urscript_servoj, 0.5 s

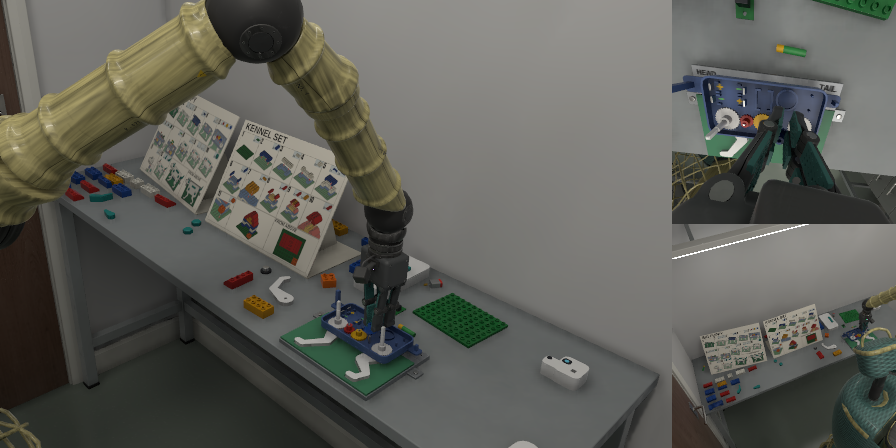R joints 159 49 -27 105 -48 -39 20, 530 -698 80, 0 1 -100, -48 -88 0, 11. Torso joints 633. Base. Camera -466 -1082 781, 81 40 -43, 45 -89 3
servoj([2.7705, 0.8639, -0.4716, 1.8369, -0.8370, -0.6770, 0.3567])
rq_move(229)
set_torso([0.633])
set_base([0.000, 0.000, 0.0000])

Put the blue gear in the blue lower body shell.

servoj([2.7578, 0.8680, -0.4671, 1.8371, -0.8458, -0.6646, 0.3655])
rq_move(239)
set_base([0.000, 0.000, 0.0002])
